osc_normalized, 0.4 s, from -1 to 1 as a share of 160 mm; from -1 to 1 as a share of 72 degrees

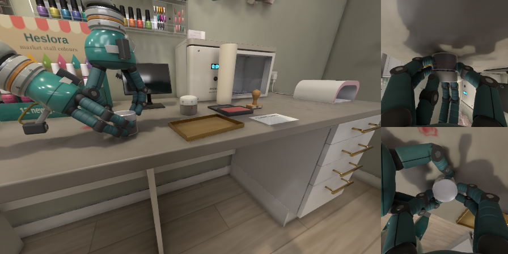R 500 -6 54, -1 -1 -100, 59 -81 0, 42, tips 0 -30 145, 12 31 147, -12 28 146. L 501 1 24, 14 -77 -63, 98 18 0, 42, tips 0 30 145, 12 -29 146, -12 -29 147. Camera 172 -35 125, 87 -35 -35, -38 -93 0

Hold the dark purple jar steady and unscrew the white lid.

[0.001, 0.000, 0.002, 0.003, 0.001, -0.042, 0.20, 0.000, -0.113, 0.027, 0.000, 0.099, 0.016, 0.000, 0.092, 0.014, 0.000, 0.000, 0.000, 0.000, 0.000, 0.000, 0.56, 0.000, 0.000, 0.000, 0.000, 0.000, 0.000, 0.000, 0.000, 0.000]
